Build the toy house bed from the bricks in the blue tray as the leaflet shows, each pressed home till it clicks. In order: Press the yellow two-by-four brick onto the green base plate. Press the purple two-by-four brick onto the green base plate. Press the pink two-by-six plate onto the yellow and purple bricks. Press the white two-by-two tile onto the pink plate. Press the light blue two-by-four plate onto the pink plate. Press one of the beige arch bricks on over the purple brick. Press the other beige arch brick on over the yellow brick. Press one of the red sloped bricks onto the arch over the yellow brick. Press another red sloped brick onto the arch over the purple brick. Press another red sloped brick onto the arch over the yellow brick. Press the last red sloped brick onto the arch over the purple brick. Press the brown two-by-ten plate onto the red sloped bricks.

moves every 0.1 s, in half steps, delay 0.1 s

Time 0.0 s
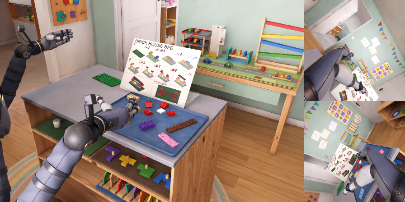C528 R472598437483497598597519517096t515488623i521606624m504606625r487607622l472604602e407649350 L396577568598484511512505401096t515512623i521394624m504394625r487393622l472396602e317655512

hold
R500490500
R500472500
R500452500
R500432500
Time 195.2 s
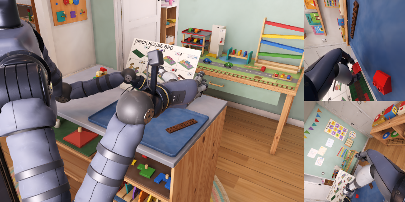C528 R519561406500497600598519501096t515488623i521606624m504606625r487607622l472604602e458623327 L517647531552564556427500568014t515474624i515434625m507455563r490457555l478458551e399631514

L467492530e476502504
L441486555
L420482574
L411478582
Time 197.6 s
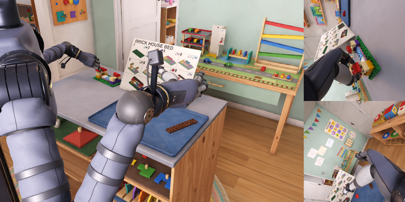C528 R519561406500497600598519501096t515488623i521606624m504606625r487607622l472604602e457622327 L419642621550565557426499567014t514474624i515434625m507455563r490457555l478458551e357604538

hold
hold
hold
hold
L503500503497500497500
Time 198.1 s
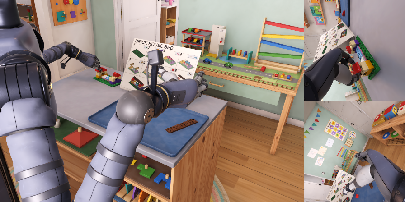C528 R519560406500497600598519501096t515488623i521606624m504606625r487607622l472604602e457622327 L419642621550565557426499567014t514474624i515434625m507455563r490457555l478458551e357605538

L505500507497500495500
hold
L502502501
L500502500
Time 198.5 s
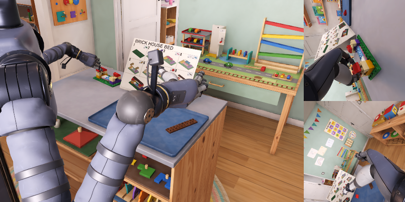C528 R519561406500497600598519501096t515488623i521606624m504606625r487607622l472604602e457622327 L420643622551565556426501567014t514474624i515434625m507455563r490457555l478458551e359604538

L500504500
L500506500
L500508500
hold
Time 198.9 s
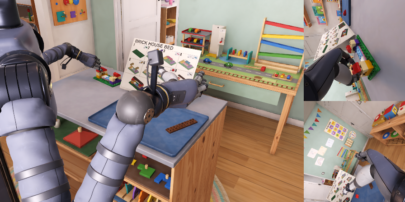C528 R519560406500497600598519501096t515488623i521606624m504606625r487607622l472604602e457622327 L420644622551565556426501567014t514474624i515433625m507455563r490457555l478458551e359605539

hold
L501510498
L501516498
L498522499
